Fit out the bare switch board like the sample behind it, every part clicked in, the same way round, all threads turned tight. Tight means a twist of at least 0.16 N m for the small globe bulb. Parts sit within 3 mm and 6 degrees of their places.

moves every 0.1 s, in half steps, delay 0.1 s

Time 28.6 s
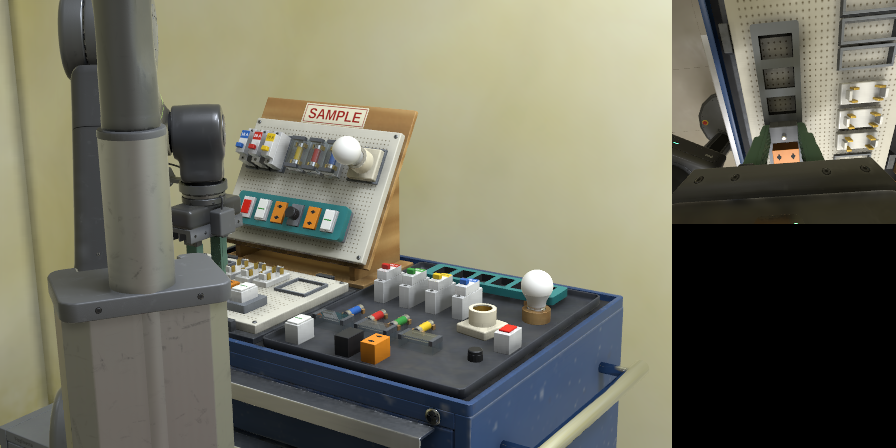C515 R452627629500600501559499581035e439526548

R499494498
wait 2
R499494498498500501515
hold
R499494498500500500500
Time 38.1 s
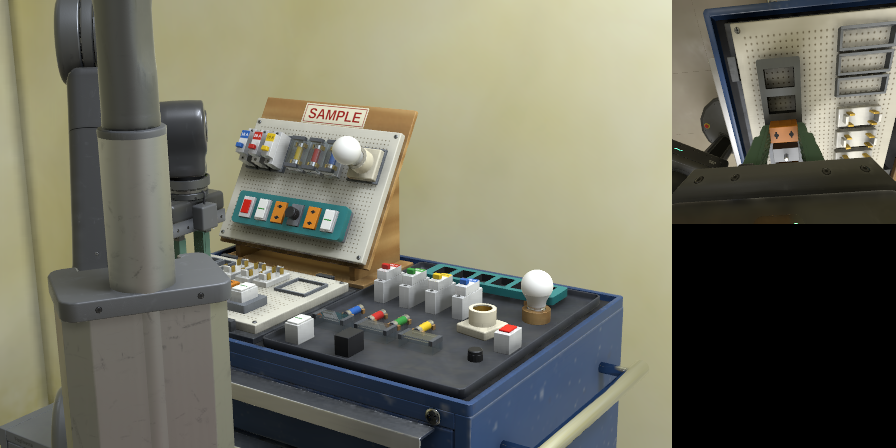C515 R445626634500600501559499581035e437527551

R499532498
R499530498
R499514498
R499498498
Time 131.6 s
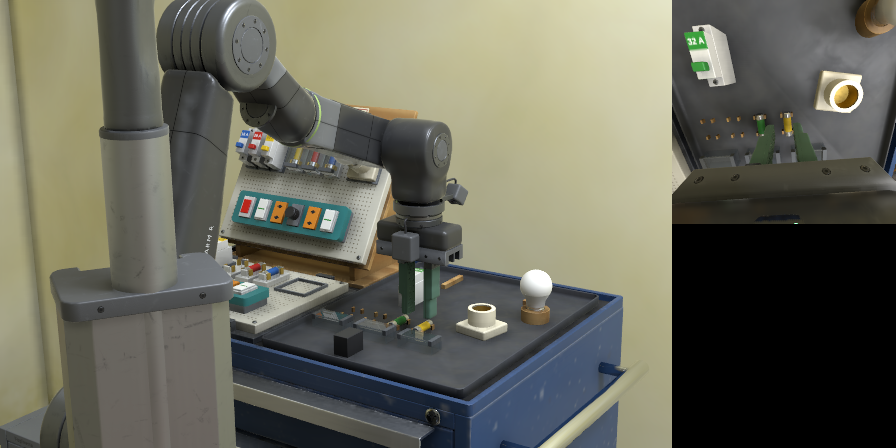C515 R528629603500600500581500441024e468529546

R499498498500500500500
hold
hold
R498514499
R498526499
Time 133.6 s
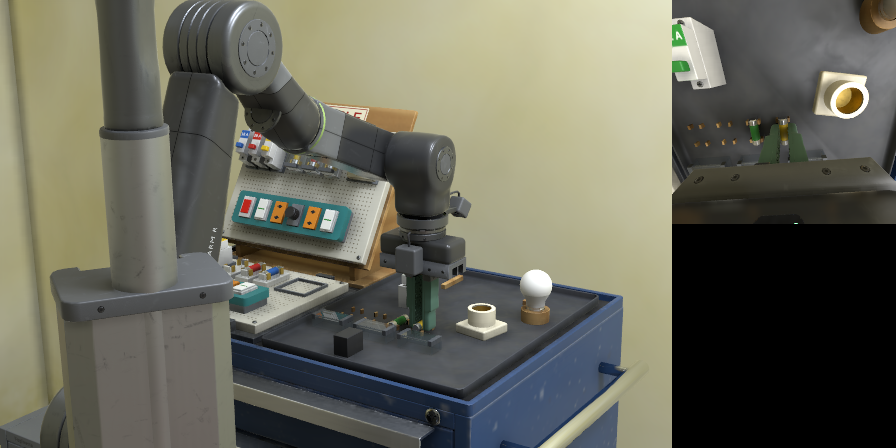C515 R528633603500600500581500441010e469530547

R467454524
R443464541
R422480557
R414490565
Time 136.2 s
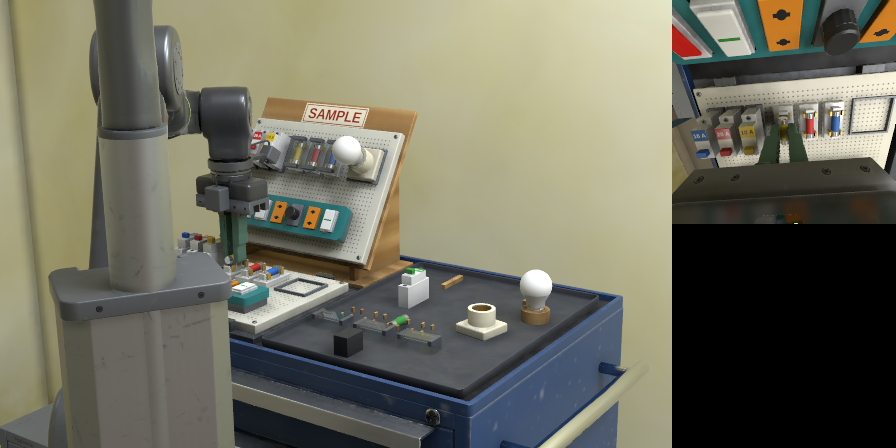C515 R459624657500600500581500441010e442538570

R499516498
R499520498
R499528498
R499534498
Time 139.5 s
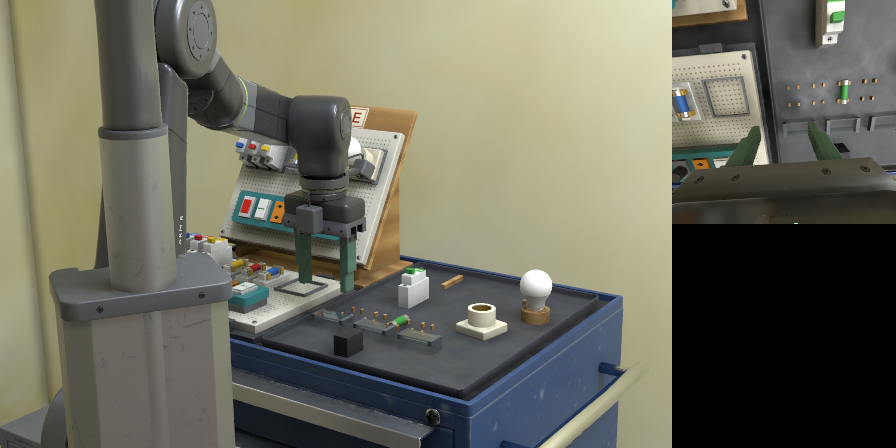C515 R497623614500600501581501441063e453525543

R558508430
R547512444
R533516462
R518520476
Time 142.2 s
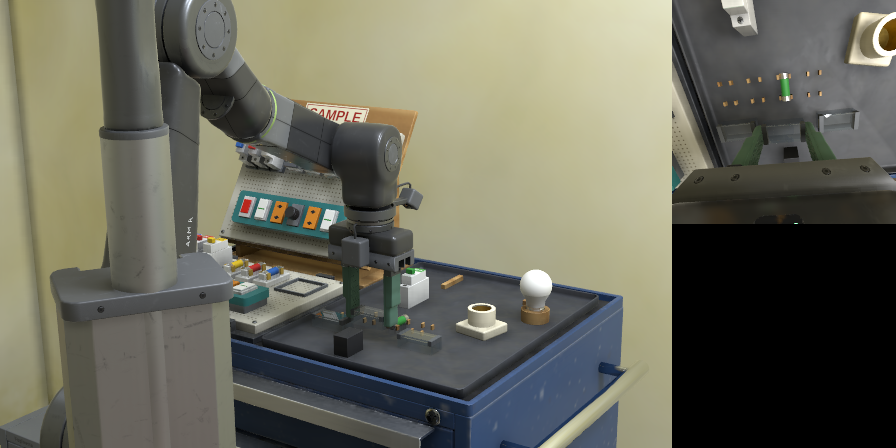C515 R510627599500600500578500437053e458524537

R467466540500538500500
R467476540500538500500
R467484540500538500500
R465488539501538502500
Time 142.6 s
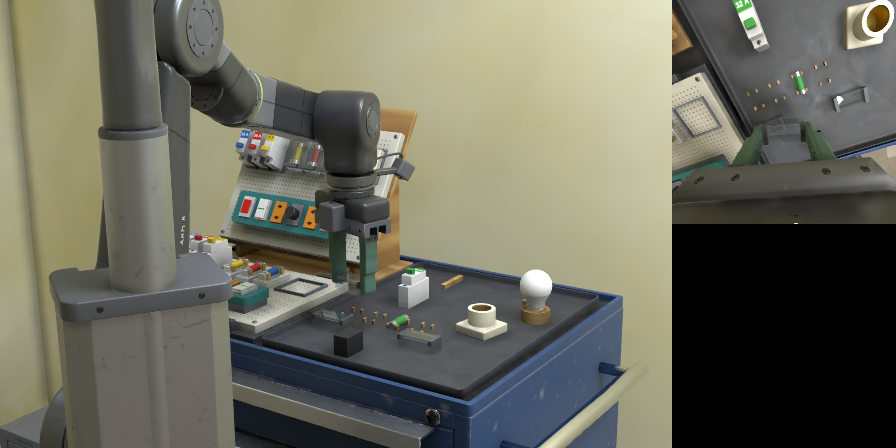C515 R505620607500600500561500421053e455524538

R465492539501538502500
R467494538500538500500
R467496538502538499500
R467498538502536499500
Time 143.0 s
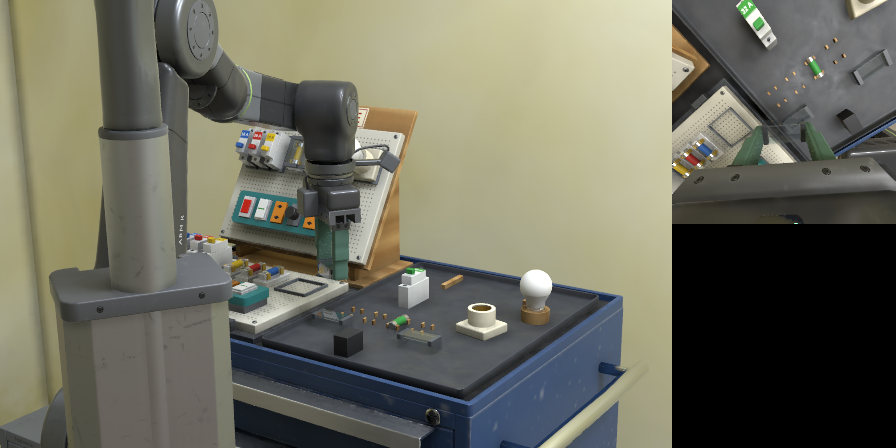C515 R496617617500600499532499405053e453525542

R467500538500536500500
R467500538500538500500
R467500538500538500500
R467500538502538499500
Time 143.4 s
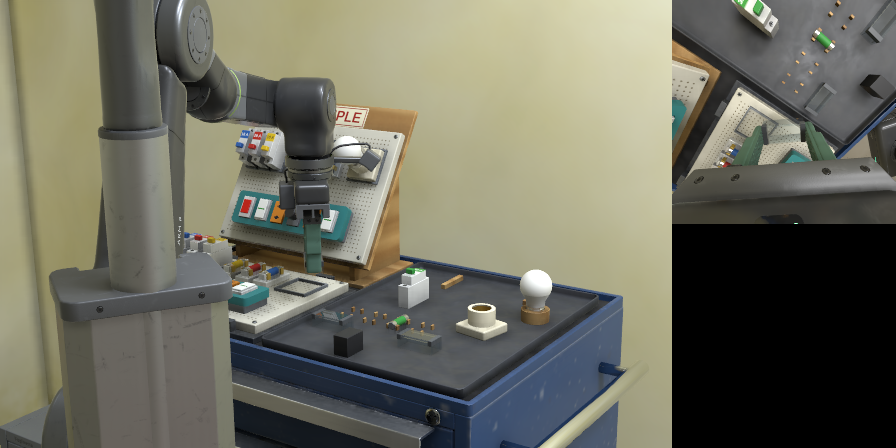C515 R490617625500600500507500400053e452526548

R467500538502538499500
R467498538501538502500
R467500538501538502500
R467500538500538500500
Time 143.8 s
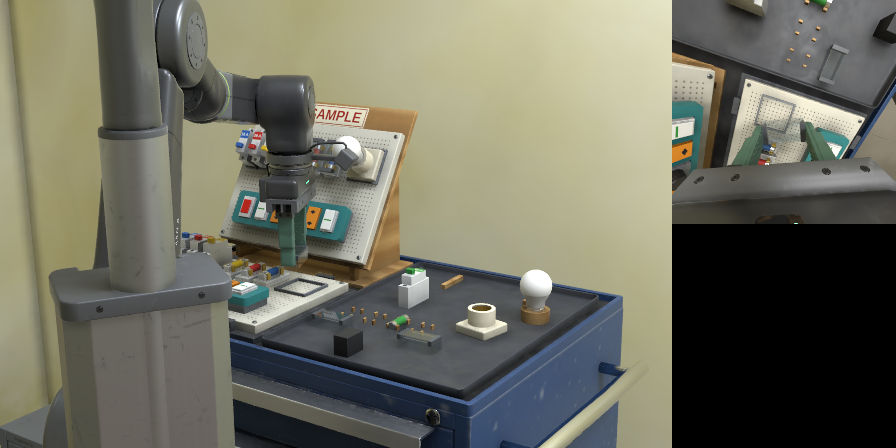C515 R482618635500600500474500403053e450529553

R466504536502536499500
R468510536502536499500
R476518525500528500500
R486522516500516500500
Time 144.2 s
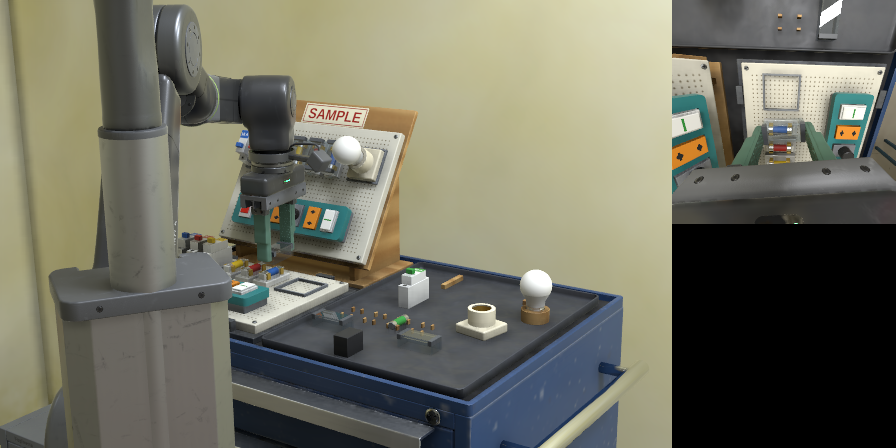C515 R475619644500600500447500415053e448532560

R493514506502508499500
hold
hold
hold
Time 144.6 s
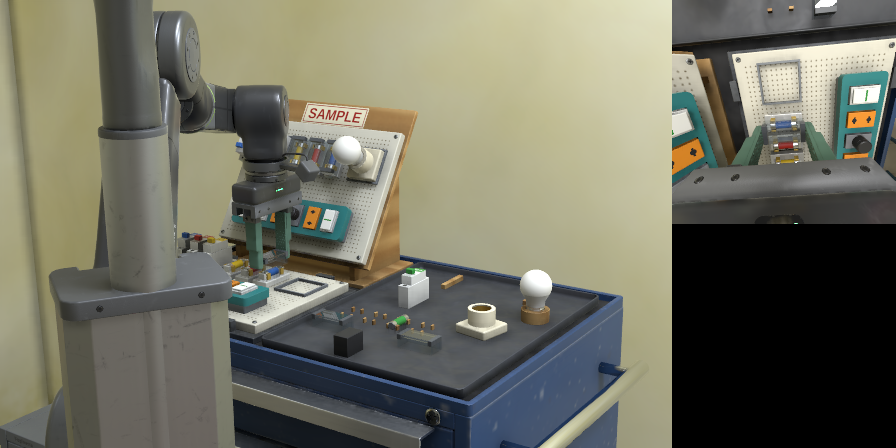C515 R473622646500600500441500419053e447533562

R499502498
R499506498
R499508498
R499510498
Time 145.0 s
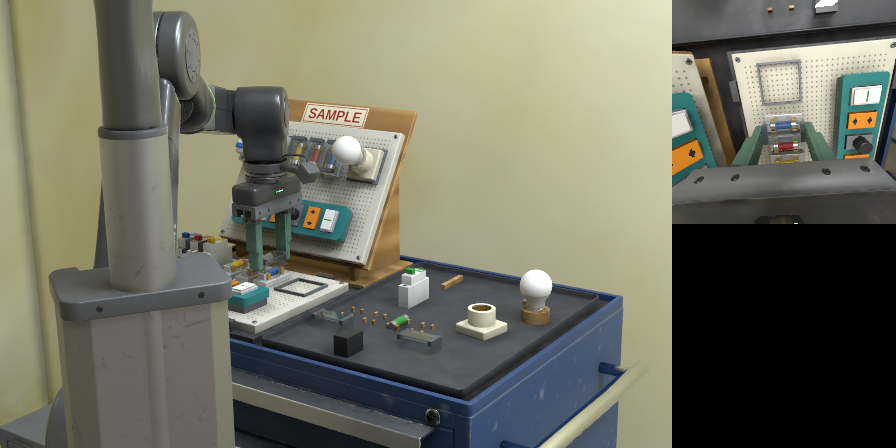C515 R473623646500600500441500419053e447534562

R499518498
R499522496
R499524498
R499530498
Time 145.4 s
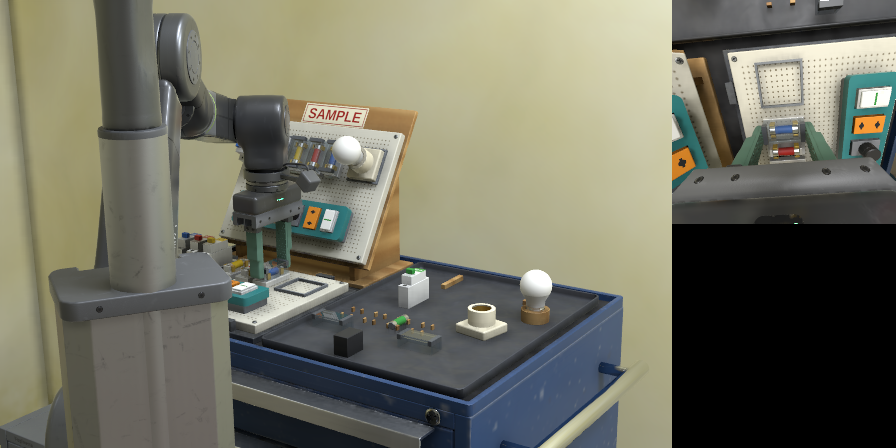C515 R473626646500600500441500419053e448534564

R499532498
R499530498
R499514498
R499498498
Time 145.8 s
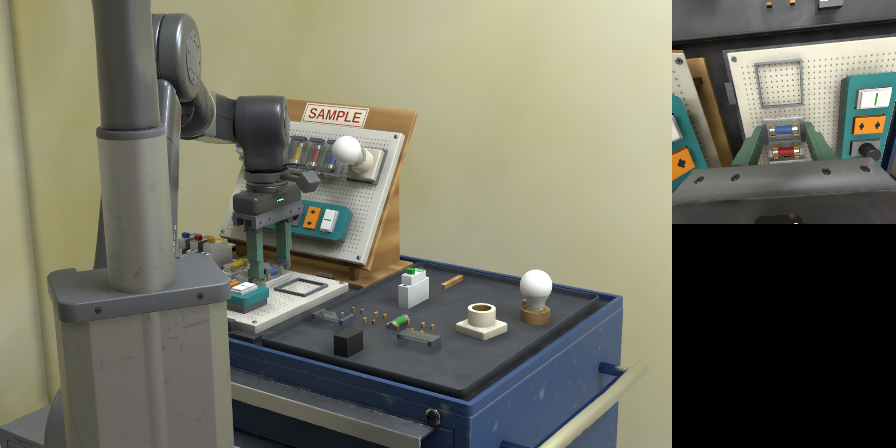C515 R473626646500600500441500419053e448534564

R499494498
hold
hold
R499494498500500500512
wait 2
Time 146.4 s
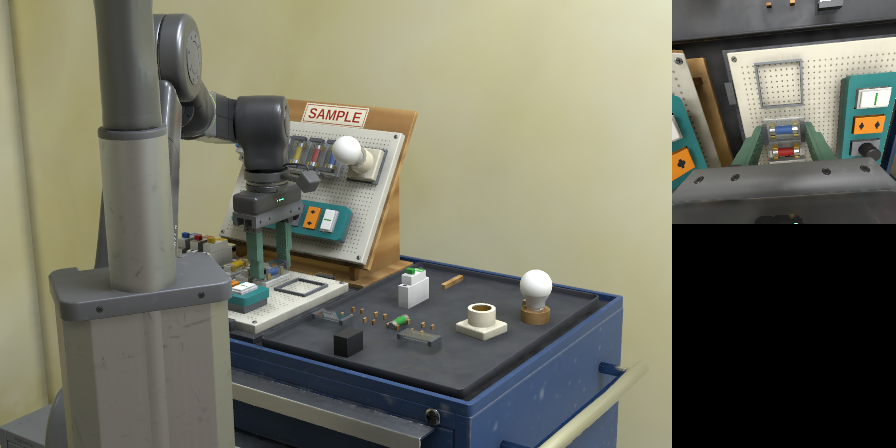C515 R473626646500600500441500419053e448534564

hold
hold
hold
R502486493500496500500
R510462485500490500500
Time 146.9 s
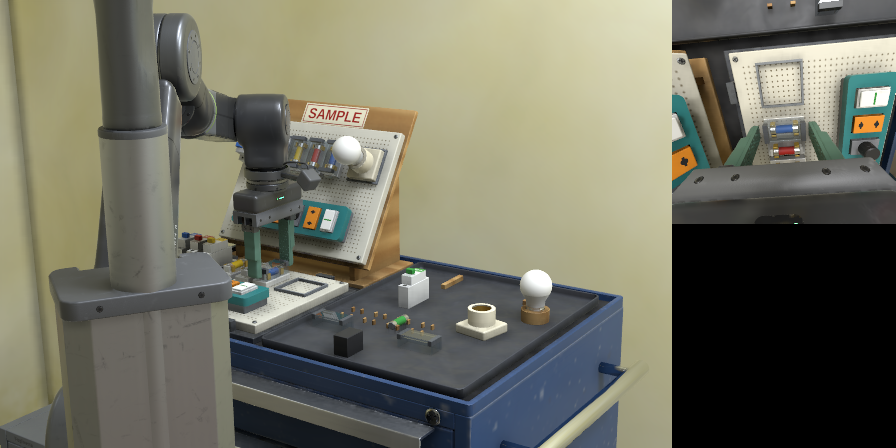C515 R473626646500600500441500419065e448534563

R521454471500480500500
R532470458500470500500
R540490450500466500500
R542498449500464500500
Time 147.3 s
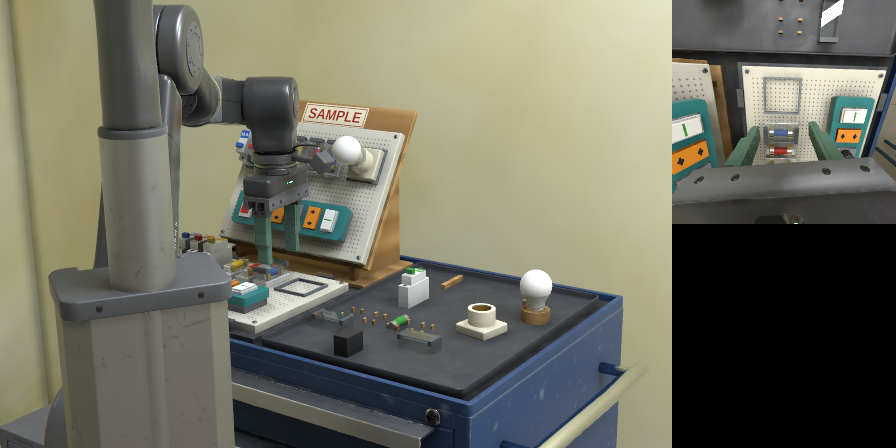C515 R477619642500600500451500413065e449531558

R542502449500462500500
R542506449500462500500
R543508451500464500500
R543508451500464500500
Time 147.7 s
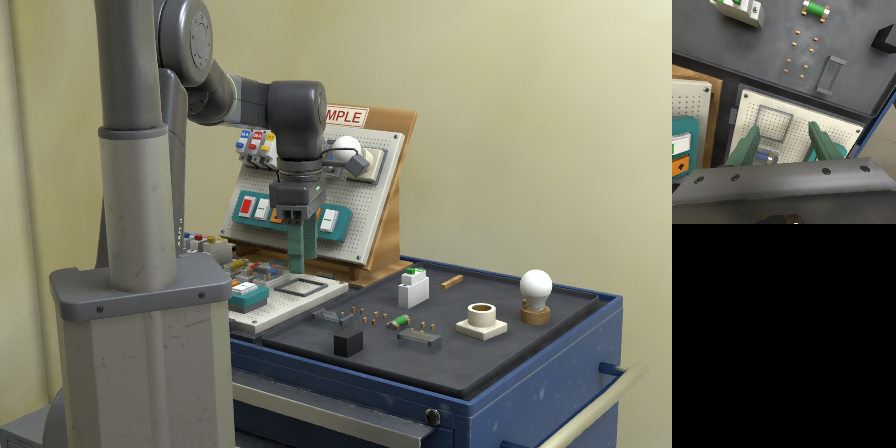C515 R488619630500600500481500402065e452528551

R540508450500462500500
R540508450499462498500
R542508449499464498500
R543508451500464500500
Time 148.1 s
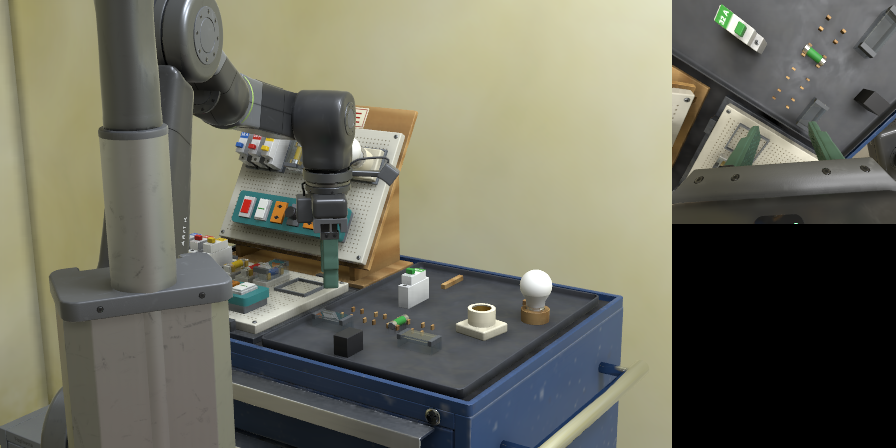C515 R497622619500600500509500400065e455526546

R540508450500464500500
R541508452499464498500
R541508452499462498500
R540506450500462500500
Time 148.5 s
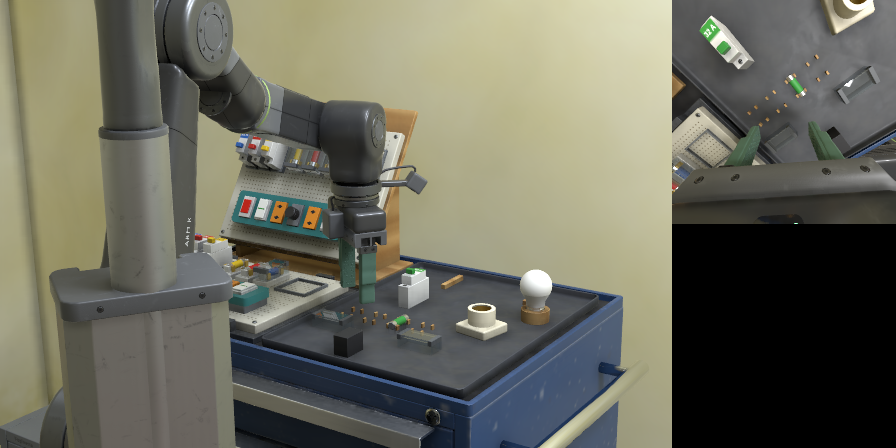C515 R507624609500600500537500407065e458525541

R540506450500464500500
R543508451499464498500
R541508452499464498500
R539508452500464500500
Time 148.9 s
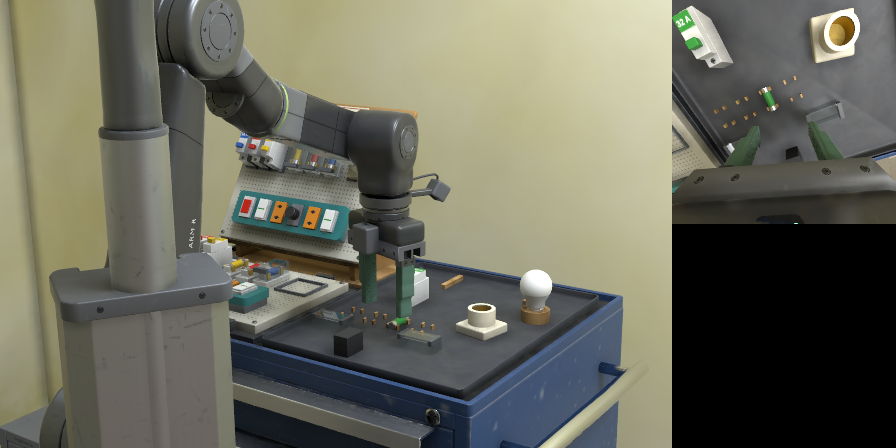C515 R517626598500600500562500421065e461524538

R534506458500468500500
R528506465498474499500
R518504476498482499500
hold
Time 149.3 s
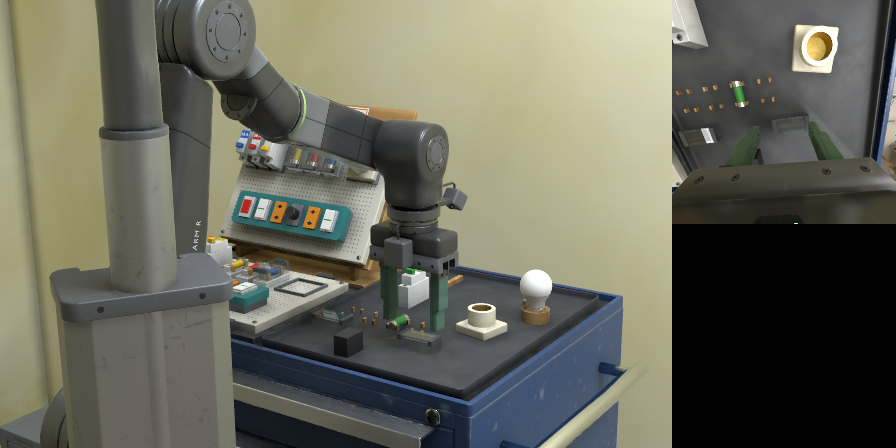C515 R525627589500600500579500439065e463524536

hold
hold
hold
R498514499
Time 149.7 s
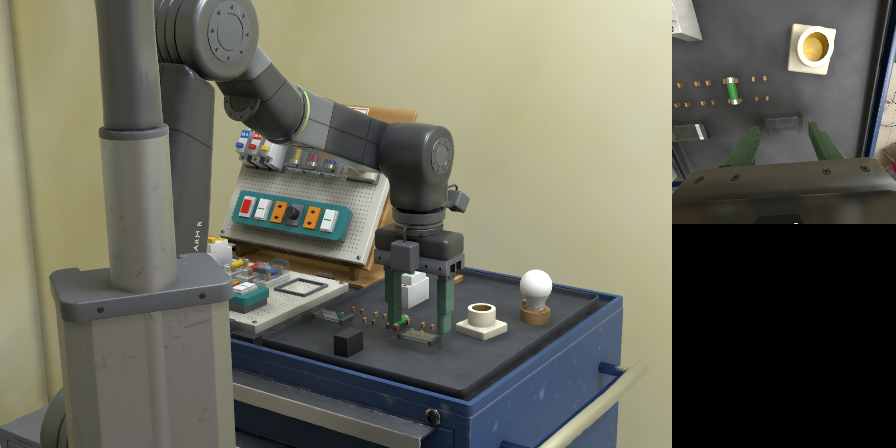C515 R526628588500600499581500441065e464524536

R497530497
R497528497
R499518498
R499510498
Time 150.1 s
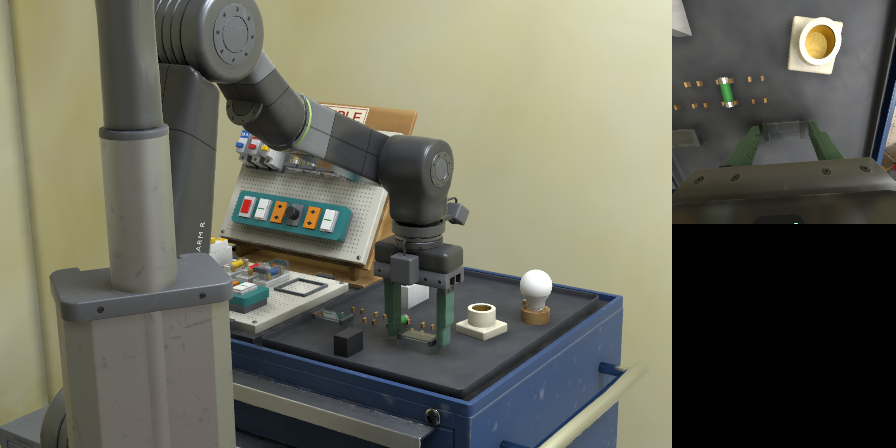C515 R526633587500600499581500441065e465525537

hold
hold
hold
R498498501502500499460
R498498501502500499460
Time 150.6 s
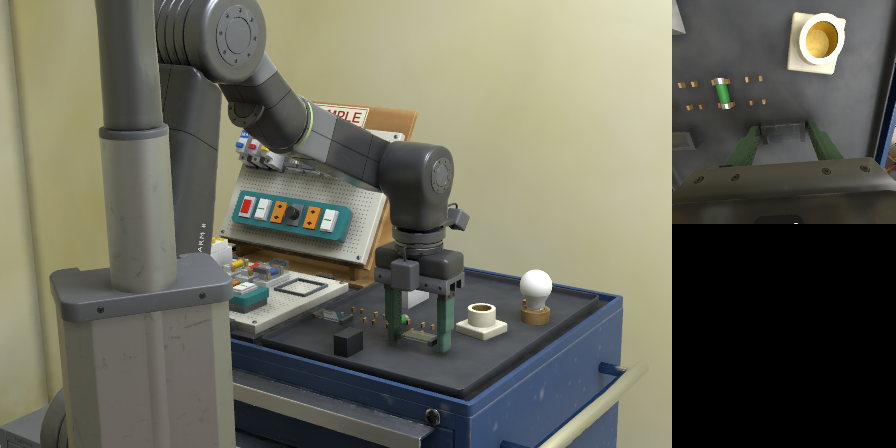C515 R526634587500600499581500441065e466525538

R498500499500500500460
hold
R498500499500500500460
R498500499500500500490
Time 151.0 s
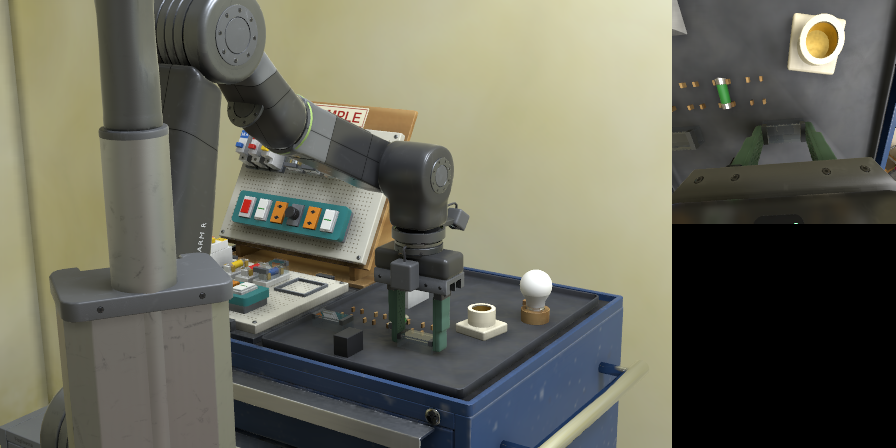C515 R526634587500600500581500441053e466525538

R491488507500506500490
R479468520500516500490
R466460534500524500500
R454470546500532500500
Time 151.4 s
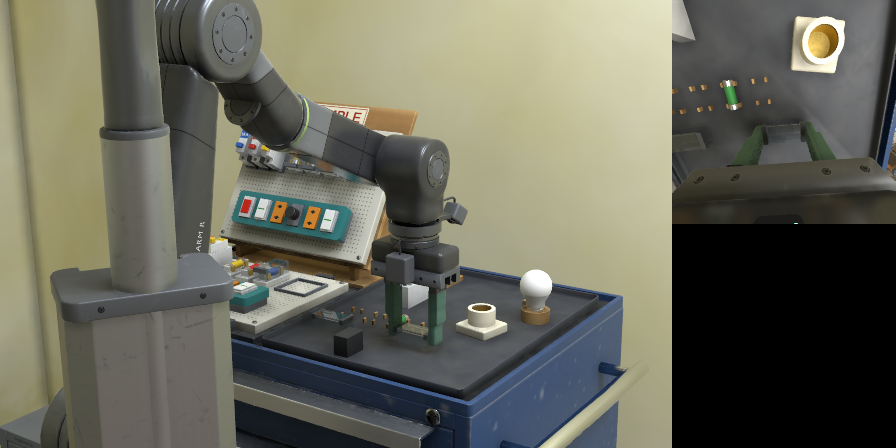C515 R524631589500600500577500436053e464525537

R450482553500536500500
R448486554501538502500
R448486554501538502500
R448486554502538499500
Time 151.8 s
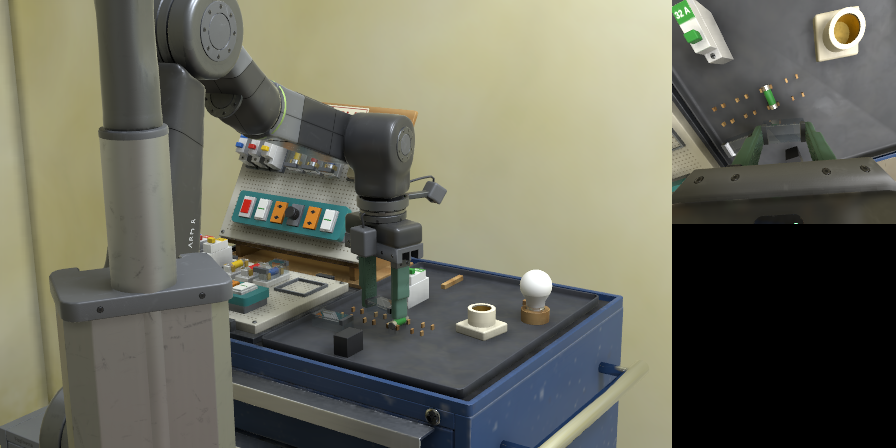C515 R513626601500600500558500418053e459524539

R448486554502538499500
R448486552500538500500
R448488552501538502500
R448486554502538501500
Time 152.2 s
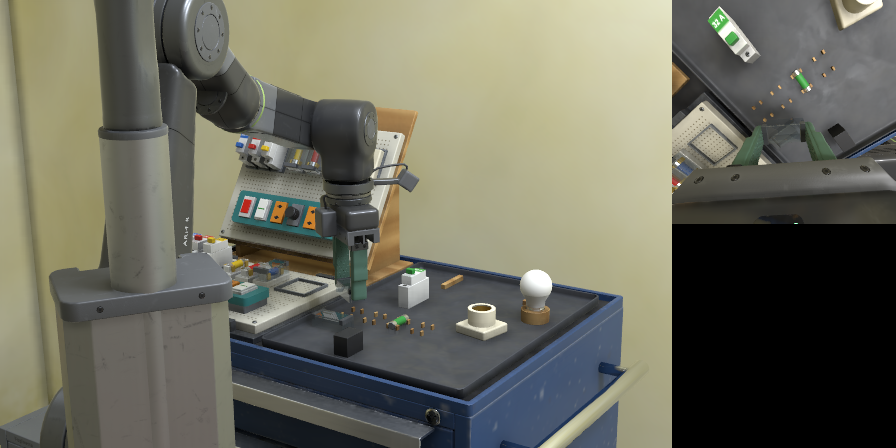C515 R502623613500600500531500405053e456525543

R448486552500538500500
R448486552500538500500
R448486554502538499500
R450486551502538499500
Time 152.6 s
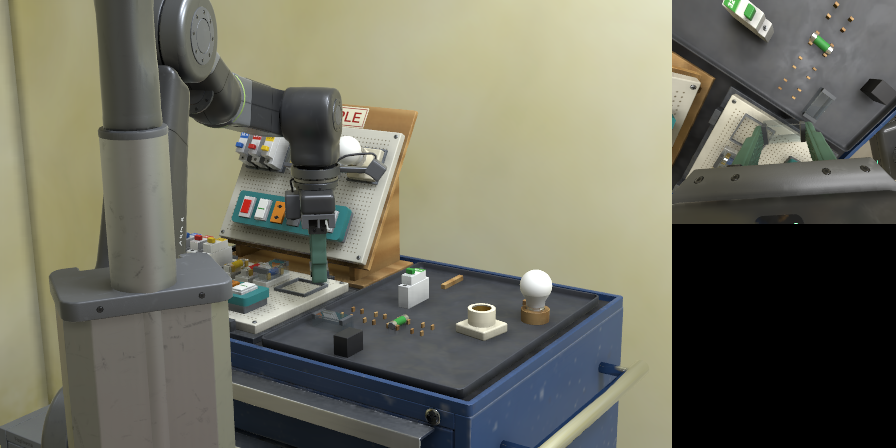C515 R491620625500600500502500400053e453527548

R450486551501538502500
R448486552501538502500
R448488554500538500500
R448490552500538500500
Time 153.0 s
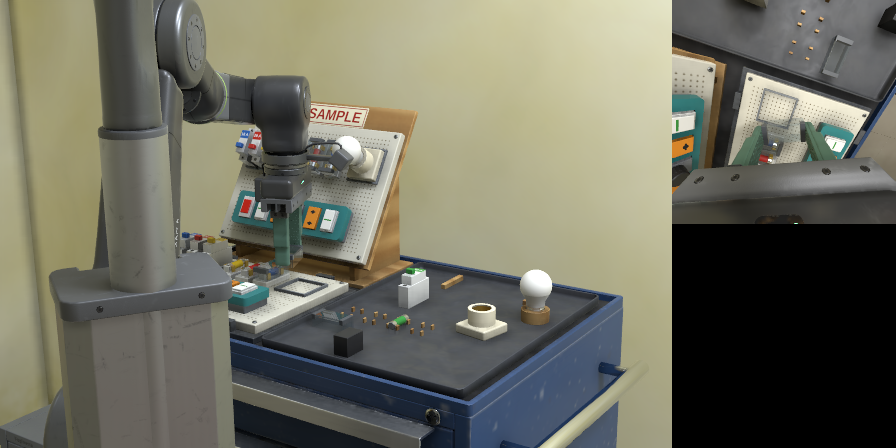C515 R480617637500600500473500404053e449529555

R451498549502536499500
R454508546502534499500
R464518537502528501500
R479528520501516502500
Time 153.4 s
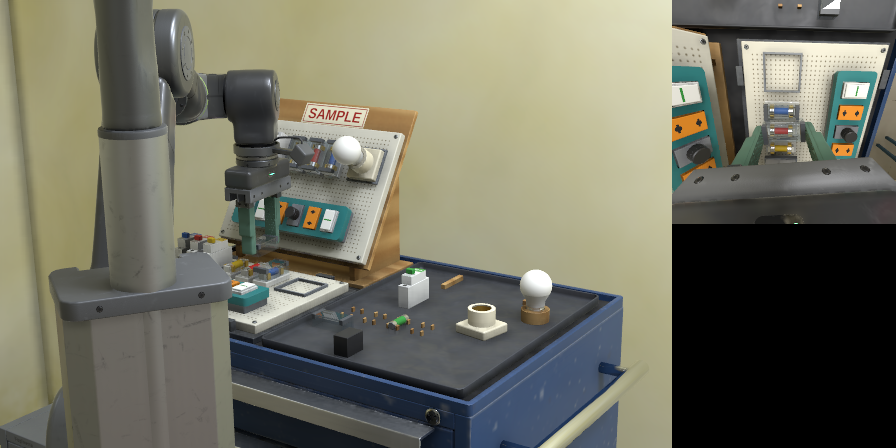C515 R469617649500600500447500415053e446533562

R491524505500506500500
R498512499
hold
hold
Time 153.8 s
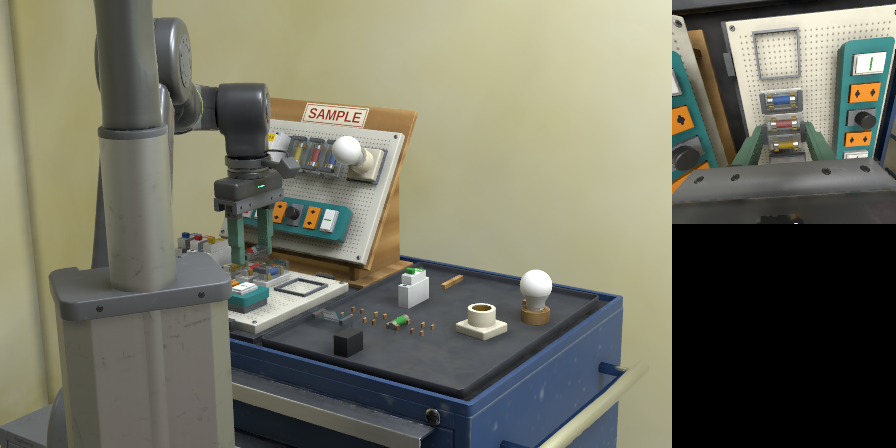C515 R466622652500600500441500419053e445536566

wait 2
R499500496
R499504496
R499508498
R499512498
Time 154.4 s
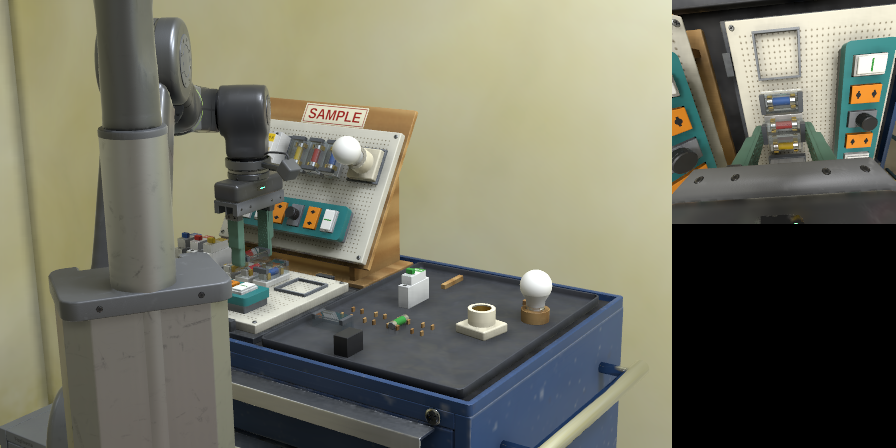C515 R466623652500600500441500419053e445536566

R499518498
R499524496
R499526496
R498530499
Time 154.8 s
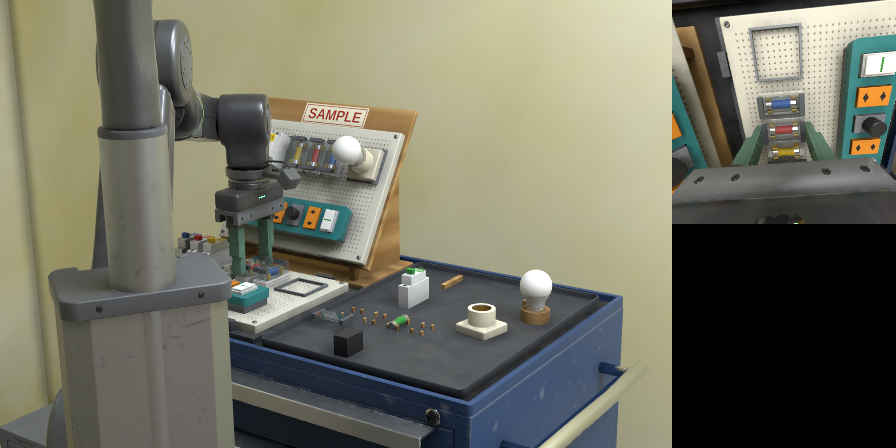C515 R466626652500600500441500419053e445536567

R498532499
R498530499
R498514499
R498498499
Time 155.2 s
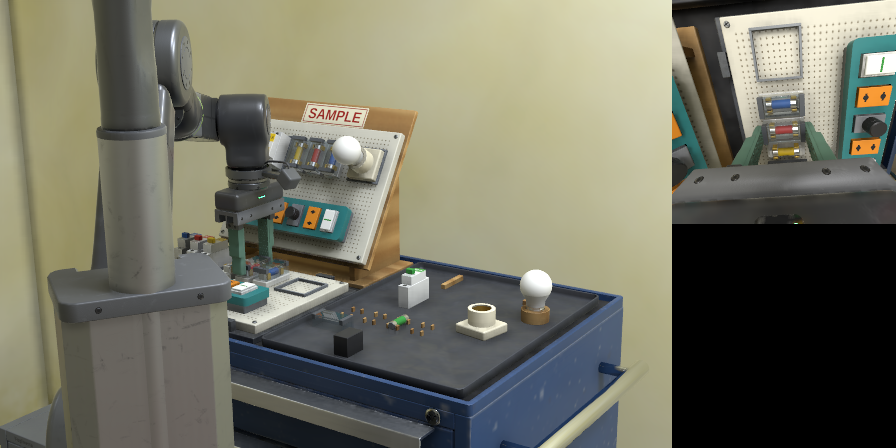C515 R466626652500600500441500419053e445536567

R499494498
hold
hold
R498494499500500500512
hold
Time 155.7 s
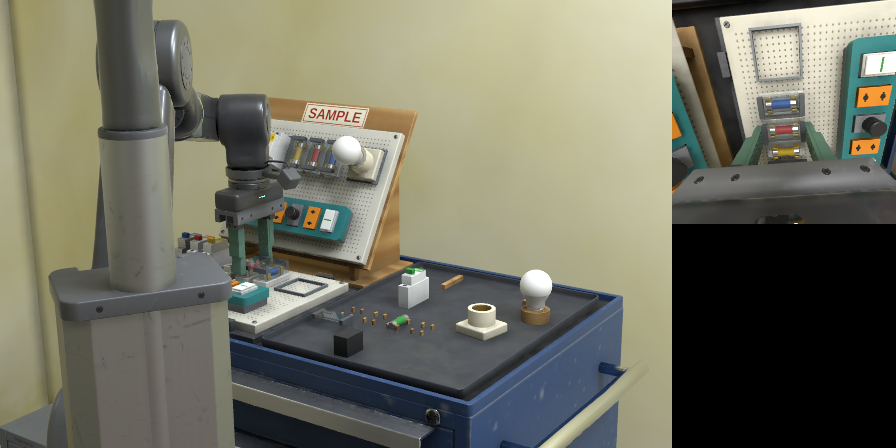C515 R466626652500600500441500419053e445536567

hold
hold
R502486493500496500500
R507460488500490500500
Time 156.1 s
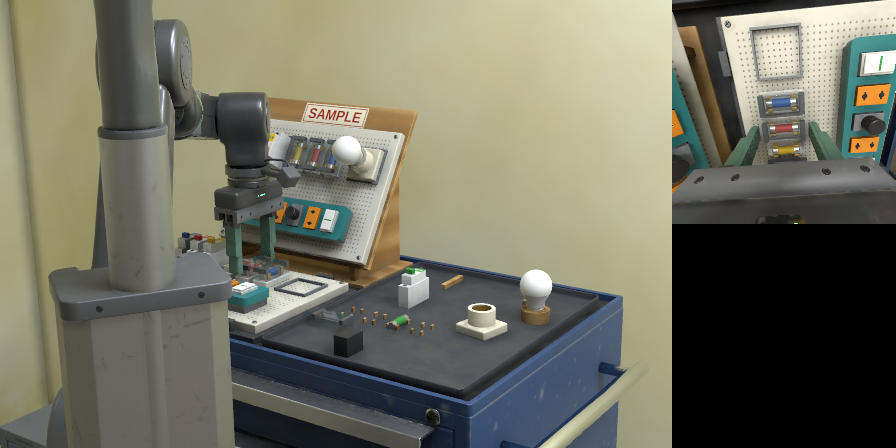C515 R466626652500600500441500419065e445536567

R511452480500482500500
R519466470500472500500
R523482465500466500500
R523490463500464500500
